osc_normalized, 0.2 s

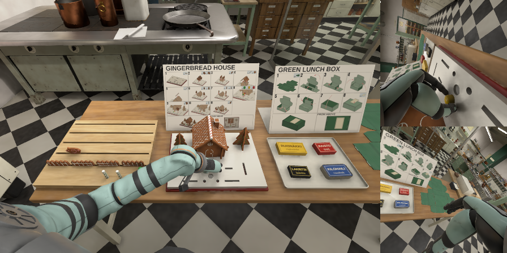R 395 -385 1277, -1 0 -100, 91 -42 -1, 81, tips 13 -10 103, 18 89 104, 3 90 105. L 449 100 889, 43 17 -89, -37 93 0, 13, tips 14 -21 104, 14 -55 105, 6 -38 53. Base. Camera 85 29 1486, 65 27 -71, 37 -93 -1

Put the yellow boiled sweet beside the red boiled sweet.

[0.000, 0.000, 0.000, 0.000, 0.000, 0.000, -1.00, 0.000, 0.000, 0.000, 0.000, 0.000, 0.000, 0.000, 0.000, 0.000, -0.001, 0.000, 0.013, 0.000, 0.000, 0.000, 0.62, -0.002, 0.020, 0.000, -0.004, -0.016, -0.001, 0.000, 0.003, 0.010, 0.000, 0.000, 0.000]
